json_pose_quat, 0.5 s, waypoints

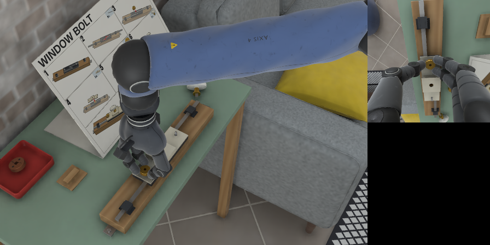R 670 -660 71, 1 0 -100, 89 -45 1, 15, tips 0 -19 176, 15 19 178, -15 19 178. Base. Camera 466 -67 992, 12 -62 -77, -98 -19 0
{"arm": {"position": [0.670, -0.660, 0.071], "rotation": [0.002, 0.852, 0.523, 0.003], "gripper": 0.015, "thumb": [0.000, -0.019, 0.176], "index": [0.015, 0.019, 0.178], "middle": [-0.015, 0.019, 0.178]}, "base": [0.000, 0.000, 0.000]}

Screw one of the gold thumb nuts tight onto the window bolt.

{"arm": {"position": [0.672, -0.660, 0.073], "rotation": [0.000, 0.850, 0.527, 0.002], "gripper": 0.023, "thumb": [0.000, -0.022, 0.176], "index": [0.015, 0.024, 0.178], "middle": [-0.015, 0.023, 0.178]}}
